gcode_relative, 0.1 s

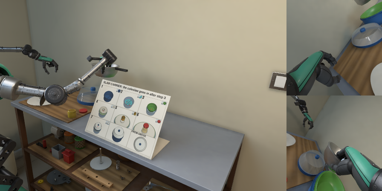R 582 -422 272, 29 34 -89, 57 69 45, 0, tips 15 44 123, 20 59 125, 4 54 124, -13 53 121, -28 57 109. L 605 110 175, 20 -12 -97, -85 48 -23, 40, tips 15 -19 124, 23 -74 125, 7 -74 125, -10 -40 66, -21 -39 59. Base. Camera -395 -1322 617, 80 49 -35, 54 -84 5

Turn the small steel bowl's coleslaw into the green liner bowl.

T2 G91 G1 X0.0 Y0.0 Z0.0 A0.0 B0.0 C0.0 S40.0
